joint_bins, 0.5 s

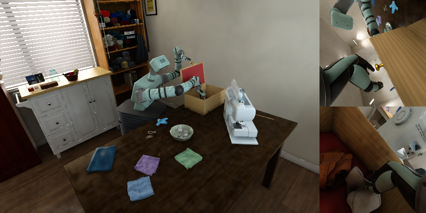R joints 122 12 -80 67 111 -117 146, 578 127 86, -12 5 -99, 89 -44 -13, 0, tips 14 28 105, 18 40 105, 3 41 104. L joints 38 81 63 121 146 -100 -28, 404 336 413, 93 -8 -36, 4 99 -11, 22, tips 13 -15 104, 13 -63 105, 5 -37 62. Torso joints 79. Base. Camera 852 -1369 845, -38 80 -47, 92 39 -8

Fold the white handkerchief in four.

134 129 143 119 157 123 116 0 128 128 128 128 128 128 128 128 128 128 128 128 128 128 128 128 70 128 128 128 128 128 128 128 128 128 128 128 128 128
